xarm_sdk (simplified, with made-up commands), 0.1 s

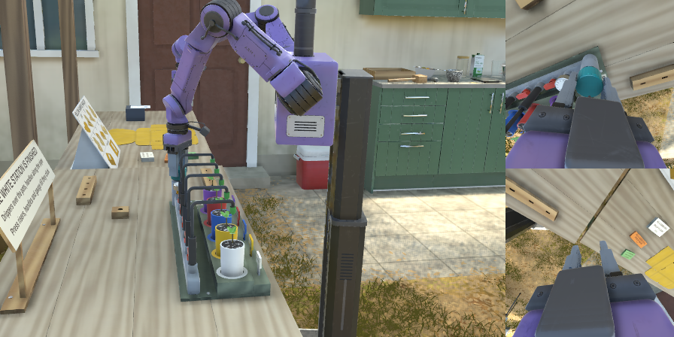R 472 -384 257, 0 0 -100, 84 -54 0, 38. L 429 71 122, 0 0 -100, -35 -94 0, 47. Base. Camera 164 1751 626, 2 -96 -28, -100 -3 2
right.set_servo_cartesian([471.9, -383.8, 256.9, -180.0, -0.1, 57.3])
right.set_gripper_position(342)
left.set_servo_cartesian([429.2, 71.4, 121.9, -179.9, 0.0, -20.6])
left.set_gripper_position(426)
base.move(0.0, 0.0, 0.0)

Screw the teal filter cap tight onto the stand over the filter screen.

right.set_servo_cartesian([472.1, -384.0, 256.7, -180.0, -0.1, 57.3])
left.set_servo_cartesian([430.2, 70.4, 122.0, -179.9, 0.0, -60.6])
left.set_gripper_position(396)
base.move(0.1, 0.0, 0.0)
